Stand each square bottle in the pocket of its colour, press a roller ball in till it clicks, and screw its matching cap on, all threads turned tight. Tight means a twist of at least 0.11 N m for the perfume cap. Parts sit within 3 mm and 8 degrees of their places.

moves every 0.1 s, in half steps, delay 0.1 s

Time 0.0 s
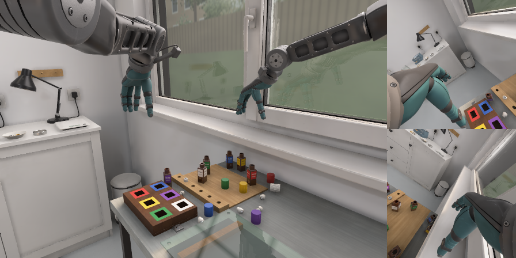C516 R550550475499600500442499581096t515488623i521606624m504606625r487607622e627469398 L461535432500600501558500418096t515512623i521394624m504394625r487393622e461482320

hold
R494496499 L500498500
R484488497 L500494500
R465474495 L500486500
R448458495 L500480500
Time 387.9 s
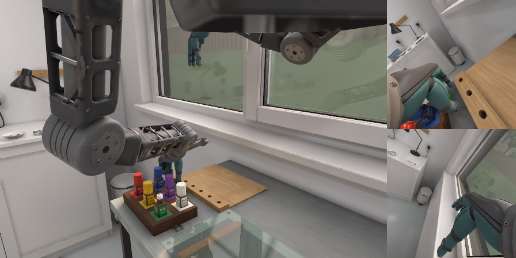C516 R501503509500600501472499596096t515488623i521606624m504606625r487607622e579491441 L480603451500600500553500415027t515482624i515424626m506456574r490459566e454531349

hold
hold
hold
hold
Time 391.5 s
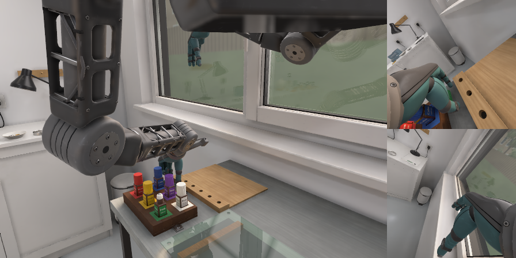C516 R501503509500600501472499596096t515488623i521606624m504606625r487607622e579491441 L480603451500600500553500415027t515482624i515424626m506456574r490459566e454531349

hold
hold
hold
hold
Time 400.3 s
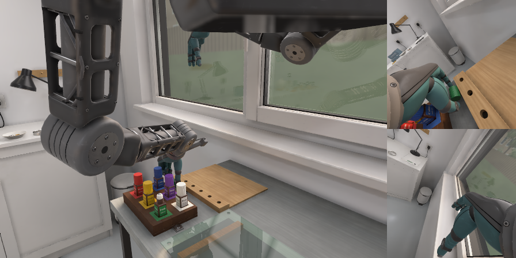C516 R501503509500600501472499596096t515488623i521606624m504606625r487607622e579491441 L479603450500600500553500415027t515482624i515424626m506456574r490459566e454531349

hold
hold
hold
Lt500494500i500506500
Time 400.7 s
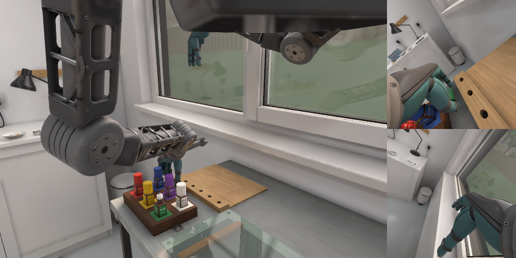C516 R501503509500600501472499596096t515488623i521606624m504606625r487607622e579491441 L479603450500600500553500415027t515482624i515424626m506456574r490459566e454531349

hold
Lt500494500i500506500
Lt500495500i500506500
Lt500496500i500506500
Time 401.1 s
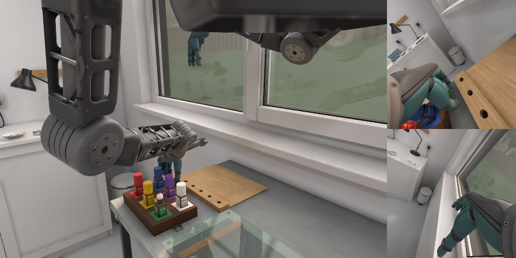C516 R501503509500600501472499596096t515488623i521606624m504606625r487607622e579491441 L479603450500600500553500415017t515476624i515430626m506456574r490459566e454531349

Lt500496500i500506500
Lt500496500i500506500
Lt500495500i500507500
Lt499495500i500507500
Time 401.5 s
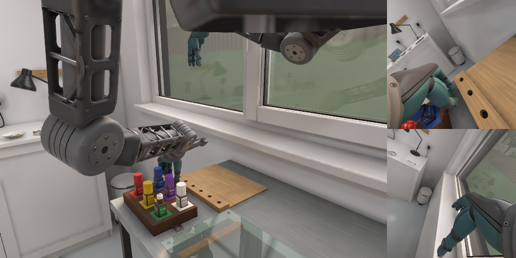C516 R501503509500600501472499596096t515488623i521606624m504606625r487607622e579491441 L479603450500600500553500415009t515471625i516438626m506456574r490459566e454531349

Lt500495500i501507500
Lt500495500i501507500
Lt500495500i501507500
Lt500495500
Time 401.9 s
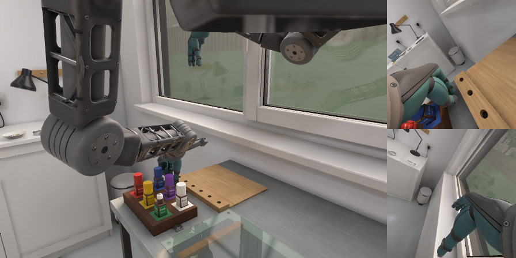C516 R501503509500600501472499596096t515488623i521606624m504606625r487607622e579491441 L479603450500600500553500415000t515465625i516446626m506456574r490459566e454531349

Lt500495500i500503499
Lt500495500
Lt500496500
Lt500494498i501505498r500500499
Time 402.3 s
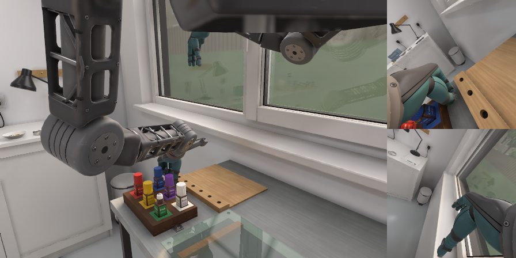C516 R501503509500600501472499596096t515488623i521606624m504606625r487607622e579491441 L479603450500600500553500415000t515461625i517448626m506456574r490459566e454531349

Lt501490496i502511496m500500497r500500497
Lt500495498i501506498
Lm500500497r500500497
Lm501500497r500500497
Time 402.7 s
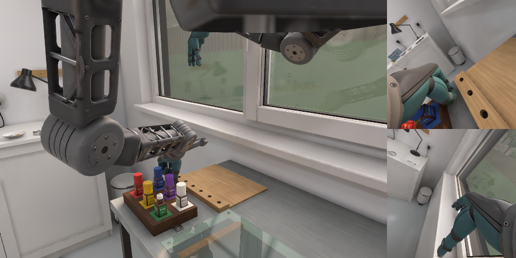C516 R501503509500600501472499596096t515488623i521606624m504606625r487607622e579491441 L479603450500600500553500415000t515460624i517449625m506456571r490459563e454531349

Lt501496499i501504499
Lm500500498r500499498
hold
Lt500496498
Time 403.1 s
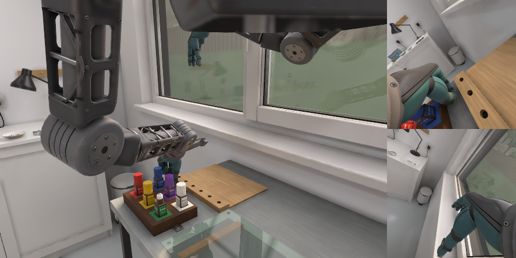C516 R501503509500600501472499596096t515488623i521606624m504606625r487607622e579491441 L479603450500600500553500415000t515460625i517449626m506456569r490459560e454531349

hold
hold
hold
hold
L502500501
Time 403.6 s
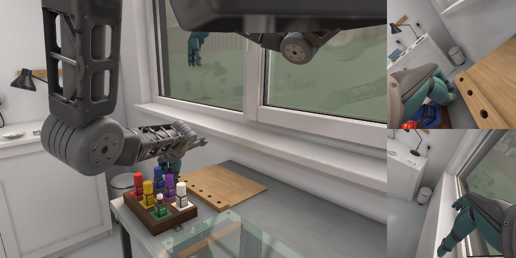C516 R501503509500600501472499596096t515488623i521606624m504606625r487607622e579491441 L479603450500600500553500415000t515461624i517449625m506456569r490458560e454531349

L504498502t500496499
L505498504
L505498504
L505500502
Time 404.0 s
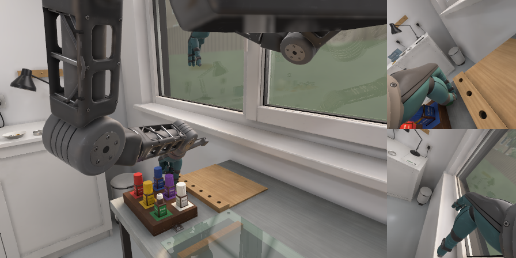C516 R501503509500600501472499596096t515488623i521606624m504606625r487607622e579491441 L480603451500600500553500415000t515461624i517449625m506456569r490458560e454531349

L504500502
L504500502
Li500503499
L504500502
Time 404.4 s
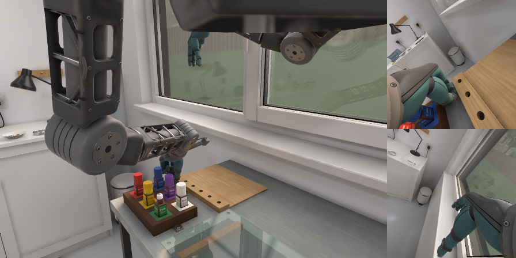C516 R501503509500600501472499596096t515488623i521606624m504606625r487607622e579491441 L481603451500600500553500415000t515461624i517449625m506456569r490458560e455531350

hold
L504500502i501503499
hold
hold
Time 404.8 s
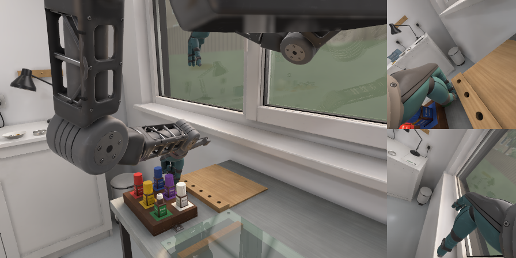C516 R501503509500600501472499596096t515488623i521606624m504606625r487607622e579491441 L481603452500600500553500415000t515461624i517449625m506456569r490458560e455531350

hold
hold
Lt500497499
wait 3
L500488500t501499499i500500499r500501501
L500476500t500509500i498489502m500500502r500501503
L496462498494500508500t500519500i498477501m500500505r500501505e490496507
L491454496487500519500t500522500i498475500m500500505r500501505
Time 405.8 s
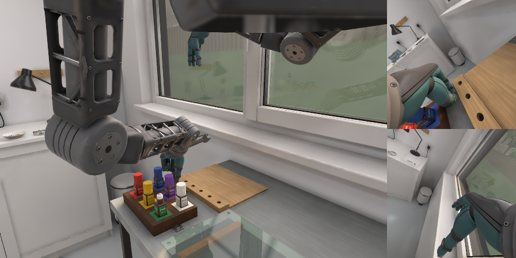C516 R501503509500600501472499596096t515488623i521606624m504606625r487607622e580491441 L481599451498600499553500415006t515468624i516440627m506456571r490459563e454531350

L485454495484500526500m500500502
L482468492482500527500t500507500m500500501
L484486491486500522500m500500501
L492500494492500514500
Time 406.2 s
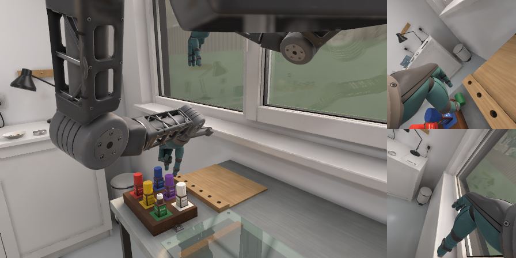C516 R501503509500600501472499596096t515488623i521606624m504606625r487607622e580491441 L477592450481597489553500415029t515484624i515423625m506456574r490460566e455530354

hold
L500502500497500501500i500501500
L499500502t500499500
hold
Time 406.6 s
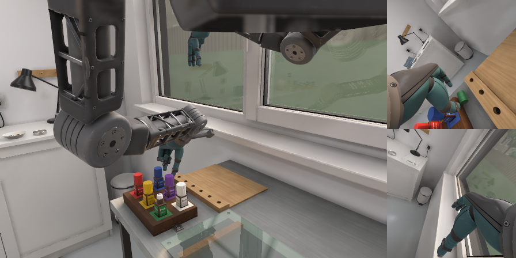C516 R501503509500600501472499596096t515488623i521606624m504606625r487607622e580491441 L476592449478597486553500415029t515484624i515423625m506456574r490460566e455530355

hold
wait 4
L498512499
L496524498
L495540496
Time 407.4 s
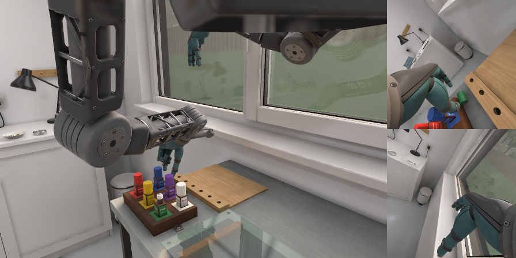C516 R501503509500600501472499596096t515488623i521606624m504606625r487607622e580491441 L476593449479597486553500415028t515483624i515423625m506456574r490460566e455530355

L497548497
L499544497
L500530500
hold
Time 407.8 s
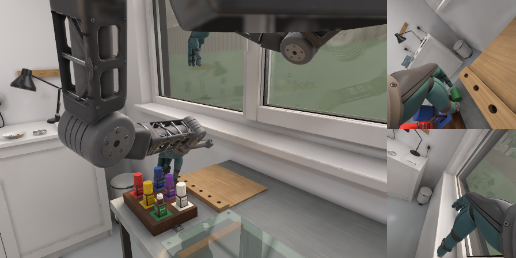C516 R501503509500600501472499596096t515488623i521606624m504606625r487607622e580491441 L476602449478597486553500415028t515483624i515423625m506456574r490460566e457531356

L500504500
hold
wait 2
Le484494511
Le465486526
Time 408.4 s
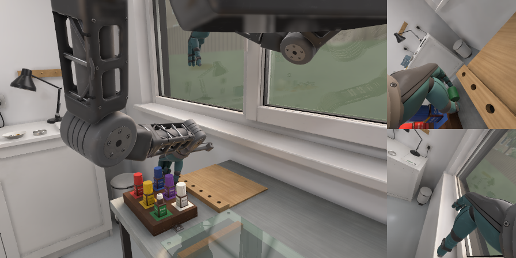C516 R501503509500600501472499596096t515488623i521606624m504606625r487607622e580491441 L476604449479597486553500415028t515483624i515423625m506456574r490460566e457530356

L499498502e451478537
Le451474542
L499500502500500500500e455472543
Le461468544
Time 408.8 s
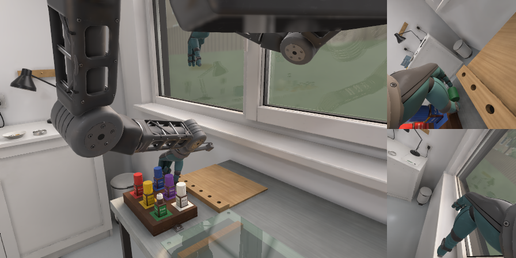C516 R501503509500600501472499596096t515488623i521606624m504606625r487607622e580491441 L476603449478597487553500415028t515483624i515423625m506456574r490460566e447525365

Le465466546
Le469464545
Le473464547
Le477462547
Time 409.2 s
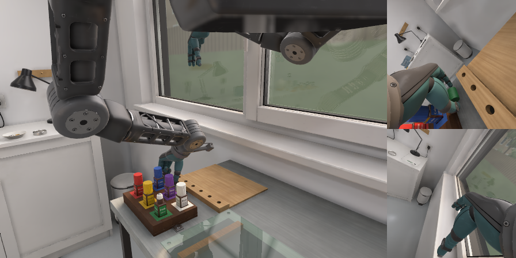C516 R501503509500600501472499596096t515488623i521606624m504606625r487607622e580491441 L476604449478597487553500415028t515483624i515423625m506456574r490460566e442520372

Le481460548
Le485458548
Le490458548
Lt500495500i500505500e496462544
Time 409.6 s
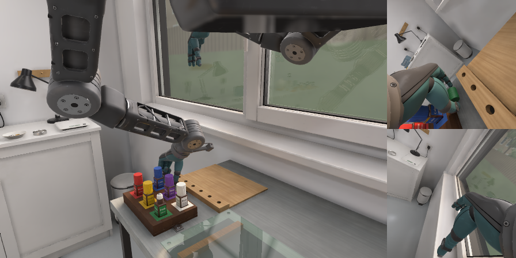C516 R501503509500600501472499596096t515488623i521606624m504606625r487607622e579491441 L476604449478597487552500415028t515483624i515423625m506456574r490460566e438512381

L500498500500498500500
Li500505500
Lt500496500i500505500
Lt500496500i500505500
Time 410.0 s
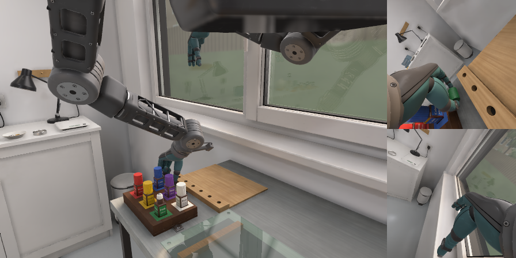C516 R501503509500600501472499596096t515488623i521606624m504606625r487607622e579491441 L475603449478597487553500415021t515478624i515428625m506456574r490460566e437507387

Lt500496500i500505500
Lt500496500i500505500
Lt500496500i500505500
Lt500501500i500506500
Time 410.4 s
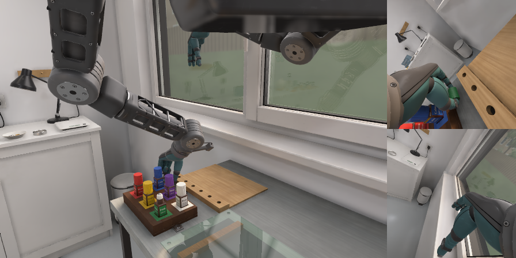C516 R501503509500600501472499596096t515488623i521606624m504606625r487607622e579491441 L475603449478597487553500415015t515475624i516433626m506456574r490460566e437507387

Lt500502500i500506500
L502496501t500495499i500504499
L504484502t501487497i501507497m500500497r500500498
L505470502t502481495i502511495r500500497
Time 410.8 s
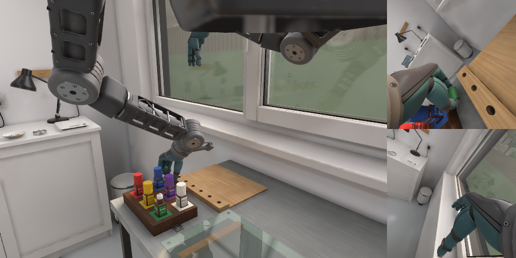C516 R501503509500600501472499596096t515488623i521606624m504606625r487607622e579491441 L476603449478597487553500415013t515476625i516438626m506456574r490460566e437507387

L505454504t501484496m500500497e483480508
L512444507500494500500i501510497m500500497r500500497e492480514
L531446514500474500500i501507499m500500497r500500497e523494523
L558456521500454500500m500500497e565512531
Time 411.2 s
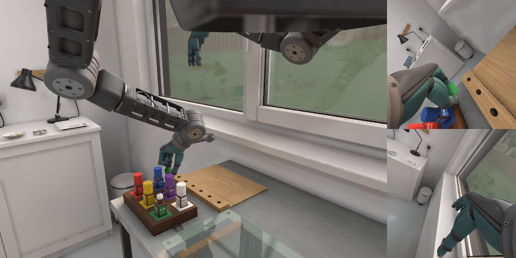C516 R500503509500600501472499596096t515488623i521606624m504606625r487607622e580491441 L477595450478597487554501416000t516465623i517445622m506456571r490460563e435504388

L586472529498442499500t501492497i501505499m500500497r500500497e609520541
L600488531498438499500t501490497m500500497e638512548
L596504531500440500500m500500497r500499497e651504540
L580514526499448502500
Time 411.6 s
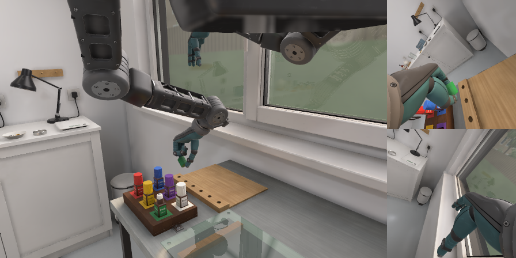C516 R501503509500600501472499596096t515488623i521606624m504606625r487607622e579491441 L495588455487597478584499446000t515465623i517446623m506456566r490460559e462507398

L553526514499464502500m500500497r500499498
L530530507500480500500
L509528504
L501520503m500499499r500499499
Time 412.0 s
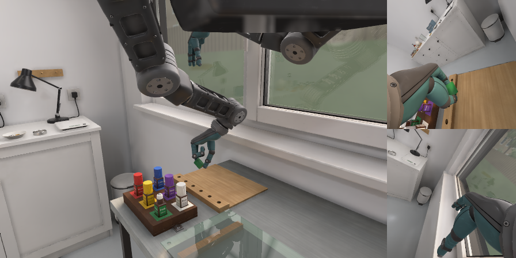C516 R501503509500600501472499596096t515488623i521606624m504606625r487607622e579491441 L505593458492597475594500466000t515465623i517446623m506456564r490459557e480506399

hold
hold
Lt502489497r499499499
hold
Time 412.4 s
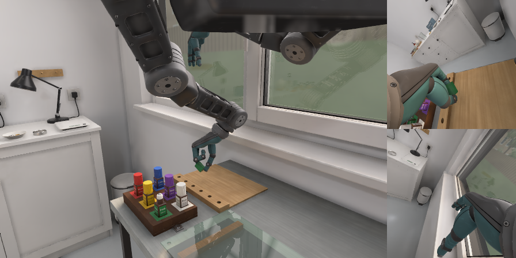C516 R501503509500600501472499596096t515488623i521606624m504606625r487607622e579491441 L506595458492597476594500467000t515465623i517446623m506455563r490458556e483506398

hold
hold
L503502499496498494500
L506504496491496485500
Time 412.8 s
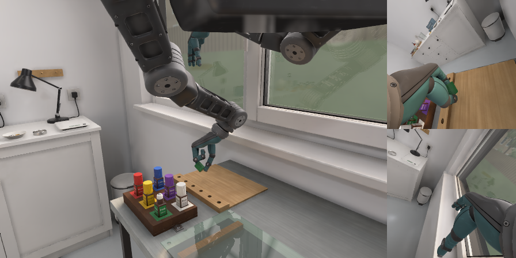C516 R501503509500600501472499596096t515488623i521606624m504606625r487607622e579491441 L506595458492597476594500467000t516465623i517445623m506455563r489457555e483506398

L514508489486494472500
L523512482480494461500
L534516473476492450500e463504499
L540520468474492445500e466500503
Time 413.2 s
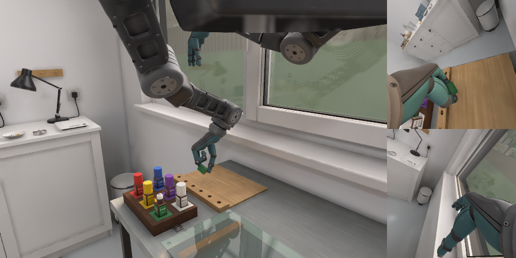C516 R501503509500600501472499596096t515488623i521606624m504606625r487607622e580491441 L509597456510594466594480471000t516465623i517445623m506455563r489457555e479507398

L532518472476494450500e471498501
L524514480483496460500e480500500
L516512489490496474500e490500502
L507514494496498485500e501498503
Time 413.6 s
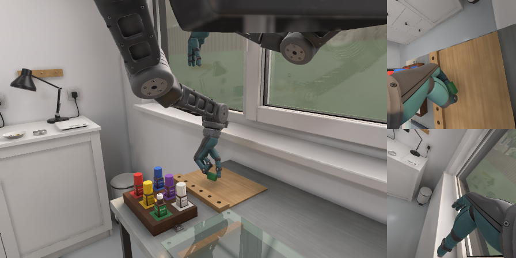C516 R501503509500600501472499596096t515488623i521606624m504606625r487607622e580491441 L518600449543577453581444482000t516465623i517445623m506455563r489457555e473507398

L501516498e511498500
L501516498499500497500e515500500
L501510498
hold
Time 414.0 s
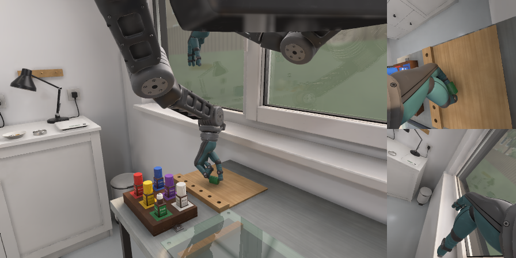C516 R501503509500600501472499596096t515488623i521606624m504606625r487607622e579491441 L518603448547574451578440483000t516465623i517445623m506455563r489457555e475507398

hold
hold
hold
Lt499509501i500501500
Lt498512502i500501500
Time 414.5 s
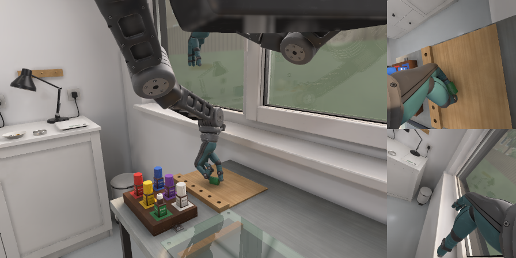C516 R501503509500600501472499596096t515488623i521606624m504606625r487607622e579491441 L518603448547574451578440483000t516466624i517446623m506455563r489457555e475507398

Lt498512501i500499500
Lt498512501
Lt498512500i500497500
Lt498512500i499497501
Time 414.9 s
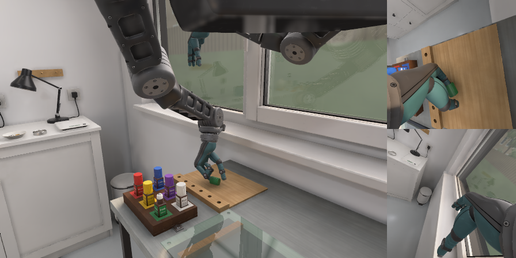C516 R501503509500600501472499596096t515488623i521606624m504606625r487607622e579491441 L518603448547574451578440483016t513481625i517446623m506455563r489457555e475507398

Lt498512499
Lt498510500i499499501
Lt499508500i500500501
Lt499505500
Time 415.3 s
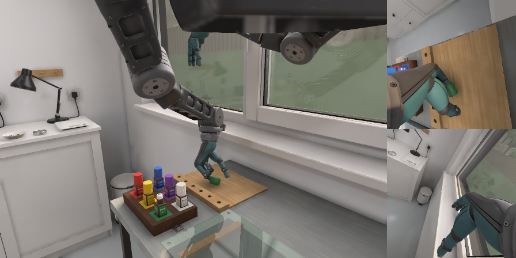C516 R501503509500600501472499596096t515488623i521606624m504606625r487607622e579491441 L518603449547574452578440483029t511495625i517446623m506455563r489457555e475507398

Lt500504499i501500500
hold
Lt500502500i501498500
Li500498500
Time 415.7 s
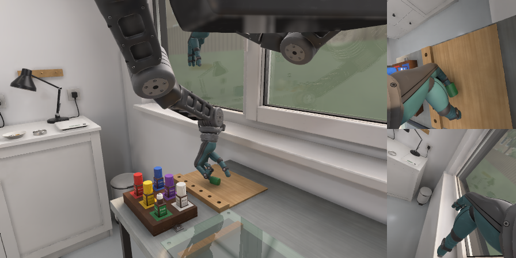C516 R501503509500600501472499596096t515488623i521606624m504606625r487607622e579491441 L518603448547574451578440483033t511498624i518446623m506455563r489457555e475507398

Li499497500
hold
Li499498501
Li500501501
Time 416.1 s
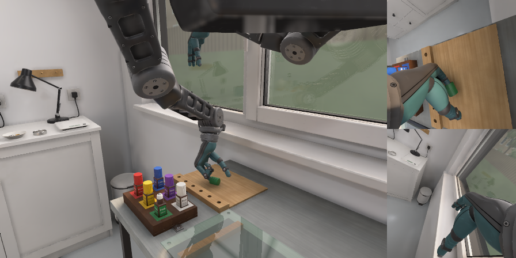C516 R501503509500600501472499596096t515488623i521606624m504606625r487607622e579491441 L518603448547574451578440483034t511499625i517445623m506455563r489457555e475507398

Li500503500
hold
L500502500
L499502502t500501500i501500501
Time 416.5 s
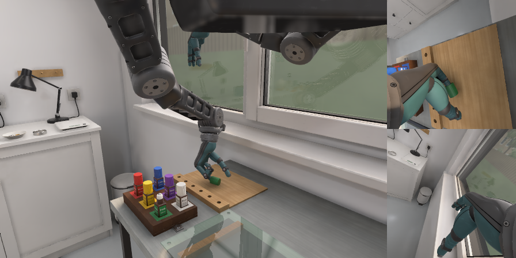C516 R501503509500600501472499596096t515488623i521606624m504606625r487607622e579491441 L518603448547574451578440483033t511499625i517447623m506455563r489457555e475507398

L497502503t500502500i501501501
L494500504
L491498505i501498501
L488498508i501494502
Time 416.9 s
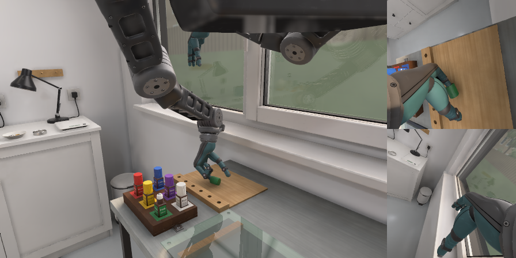C516 R501503509500600501472499596096t515488623i521606624m504606625r487607622e579491441 L517603449547574451578440483034t511501625i518449624m506455563r489457555e475506399

L487498510i501494502
L485498509i501494502
L483498508i501494502
L481498509i501494502
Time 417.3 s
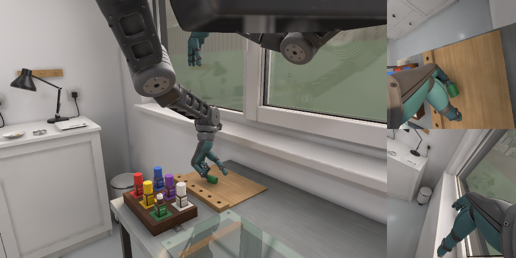C516 R501503509500600501472499596096t515488623i521606624m504606625r487607622e579491441 L515603451547574451578440483035t511501625i519446624m506455563r489457555e475506399

L484498511
L487494510i500497501
L489488506i499498501
L489486504i499501500
